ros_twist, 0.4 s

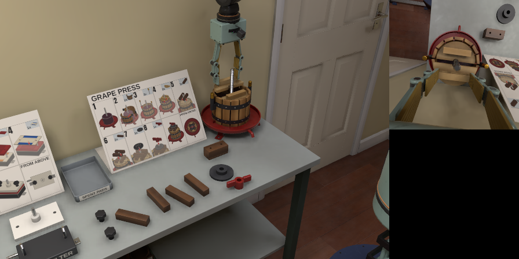R 778 253 981, 1 0 -100, 1 100 0, 89. Base. Camera -413 1122 1680, 72 -43 -55, -52 -85 -2

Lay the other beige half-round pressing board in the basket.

twist: {linear: {x: -0.017, y: -0.001, z: -0.062}, angular: {x: 0.00, y: 0.00, z: 0.00}}
gripper: {position: 0.078}
cmd_vel: {linear: {x: 0.000, y: 0.000}, angular: {z: 0.000}}
